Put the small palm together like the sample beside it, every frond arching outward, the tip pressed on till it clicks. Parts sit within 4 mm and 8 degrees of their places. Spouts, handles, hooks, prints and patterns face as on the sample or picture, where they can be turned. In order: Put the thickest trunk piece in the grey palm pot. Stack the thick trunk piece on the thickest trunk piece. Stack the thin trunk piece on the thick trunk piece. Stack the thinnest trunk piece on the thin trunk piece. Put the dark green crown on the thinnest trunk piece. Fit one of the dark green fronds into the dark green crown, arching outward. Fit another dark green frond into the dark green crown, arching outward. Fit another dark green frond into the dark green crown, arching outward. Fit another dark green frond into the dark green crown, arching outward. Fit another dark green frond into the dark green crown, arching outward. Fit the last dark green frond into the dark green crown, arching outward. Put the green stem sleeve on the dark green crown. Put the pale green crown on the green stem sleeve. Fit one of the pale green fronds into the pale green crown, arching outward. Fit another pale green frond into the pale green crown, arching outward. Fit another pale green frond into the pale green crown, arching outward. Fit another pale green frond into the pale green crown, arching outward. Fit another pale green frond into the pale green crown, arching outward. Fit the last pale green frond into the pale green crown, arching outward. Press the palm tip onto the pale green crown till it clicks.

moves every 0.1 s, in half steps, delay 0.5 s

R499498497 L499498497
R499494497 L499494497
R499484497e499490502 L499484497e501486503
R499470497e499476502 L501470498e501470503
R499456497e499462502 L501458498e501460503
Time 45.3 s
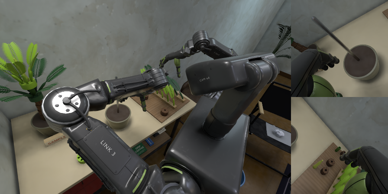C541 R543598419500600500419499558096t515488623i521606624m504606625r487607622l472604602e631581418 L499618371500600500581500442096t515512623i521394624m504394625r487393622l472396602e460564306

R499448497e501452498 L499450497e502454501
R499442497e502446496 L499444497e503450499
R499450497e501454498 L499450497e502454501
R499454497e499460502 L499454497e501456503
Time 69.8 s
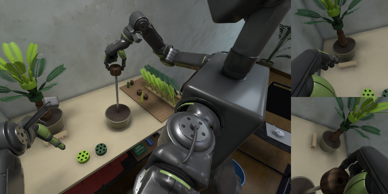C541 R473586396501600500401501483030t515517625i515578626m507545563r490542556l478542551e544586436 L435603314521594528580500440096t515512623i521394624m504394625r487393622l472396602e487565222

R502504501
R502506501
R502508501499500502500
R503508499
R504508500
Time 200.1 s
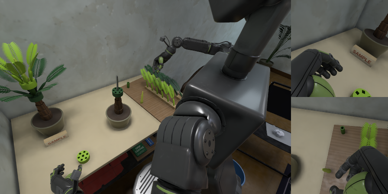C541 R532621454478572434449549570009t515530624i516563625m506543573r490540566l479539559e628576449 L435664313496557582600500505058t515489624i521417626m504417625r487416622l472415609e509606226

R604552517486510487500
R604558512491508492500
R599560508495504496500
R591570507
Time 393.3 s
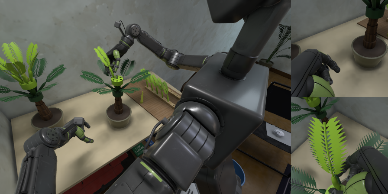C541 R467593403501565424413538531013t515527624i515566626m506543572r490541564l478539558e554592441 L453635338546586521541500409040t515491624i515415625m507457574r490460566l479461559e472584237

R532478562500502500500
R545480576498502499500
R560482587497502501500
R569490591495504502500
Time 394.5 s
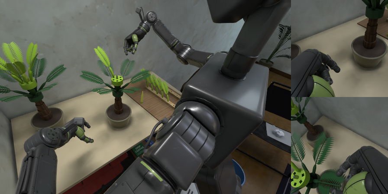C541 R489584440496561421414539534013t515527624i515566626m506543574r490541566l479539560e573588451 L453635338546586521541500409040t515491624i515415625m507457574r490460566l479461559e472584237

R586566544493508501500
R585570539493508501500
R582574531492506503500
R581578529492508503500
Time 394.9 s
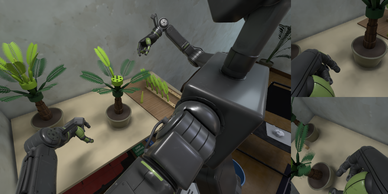C541 R508593455490555417416539537013t515527624i515566626m506543574r490541566l479539560e592592453 L453635338546586521542500409040t515491624i515415625m507457574r490460566l479461559e472584238

R579580523492508503500
R577584518492508503500
R573588512492508503500
R571590507492508503500
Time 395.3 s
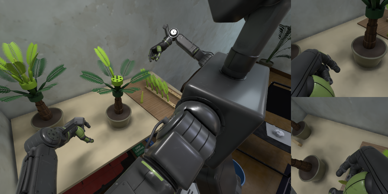C541 R524605464484551415417540540013t515527624i515566626m506543574r490541566l479539560e610595449 L453634338546586521542500409040t515491624i515415625m507457574r490460566l479461559e472584238

R567594496492508503500e526522476
R560596487492506503500
R549594471494506504500
R536590457497506503500
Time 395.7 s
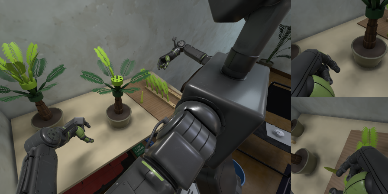C541 R544625471477544413419541542013t515527624i515566626m506543574r490541566l479539560e622598444 L453634338546586521542500409040t515491624i515415625m507457574r490460566l479461559e472584238

R517572446497504501500
R502552444
R494532454
R492518468
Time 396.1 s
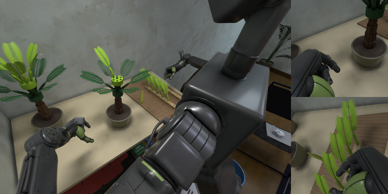C541 R557643471471539413421541545013t515527624i515566626m506543574r490541566l479539560e628604438 L453635338546586521542500409040t515491624i515415625m507457574r490460566l479461559e472585238

R496506485
R500500496
hold
hold
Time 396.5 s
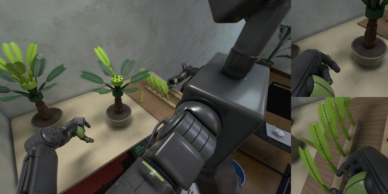C541 R563662460467536412421541546013t515527624i515566626m506543574r490541566l479539560e632611430 L453634338546586521542500409040t515491624i515415625m507457574r490460566l479461559e472585238

hold
hold
R497498497
hold
hold
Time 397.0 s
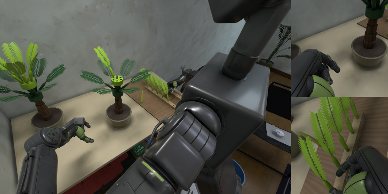C541 R562665456467536413421541546013t515527624i515566626m506543574r490541566l479539560e633612428 L453634338546586521541500409040t515491624i515415625m507457574r490460566l479461559e472585238

hold
R498502490
R494504480
R492508473
R490510472
R491508474
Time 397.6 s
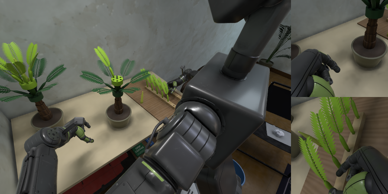C541 R561665456467536413421541546013t515527624i515566626m506543574r490541566l479539560e633612428 L453634338546586521542500409040t515491624i515415625m507457574r490460566l479461559e472585238

R494506480
hold
hold
hold
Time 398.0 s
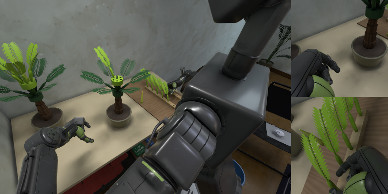C541 R560666452467536413421541546013t515527624i515566626m506543574r490541566l479539560e635613426 L453634338546586521541500409040t515491624i515415625m507457574r490460566l479461559e472585238

R501498498t500505500i500495500
hold
Rt500505500i500494500
Rt500504500i500494500
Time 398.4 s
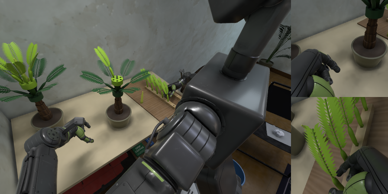C541 R558668448467536413421541546013t515527624i515566626m506543574r490541566l479539560e636614424 L453634338546586521541500409040t515491624i515415625m507457574r490460566l479461559e472585238

Rt500504500i501494500
Rt500504500i501494500
Rt500501500
Rt501504499i501494498l500500499
Rt501509497i501491496m500500498r500500497l500500497
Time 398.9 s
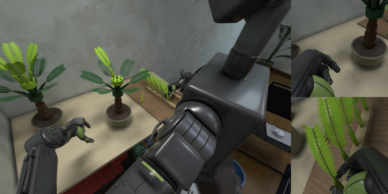C541 R558668448467536413421541546006t515531624i515562626m506543574r490541566l479539560e636614424 L453634338546586521541500409040t515491624i515415625m507457574r490460566l479461559e472585238

Rt501513496i501489496m500500497
Rt501512496i502490496m500500497
Rt501512496i502488496m500500497r500500497l501500498
Rm500500497l501501498
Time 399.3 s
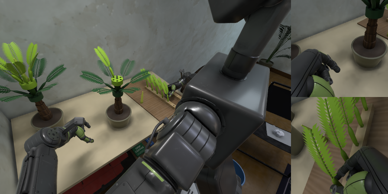C541 R558668448467536413421541546002t515533625i516558626m506543574r490541566l479539560e636614424 L453634338546586521541500409040t515491624i515415625m507457574r490460566l479461559e472585238

Rm500500497r500500497l501501498
Rm500500497r500500497l500500498
Rt501506498i501494498m500500499r500500499l500500499
Rt500501500i500501500m500500502r500500501l500500501
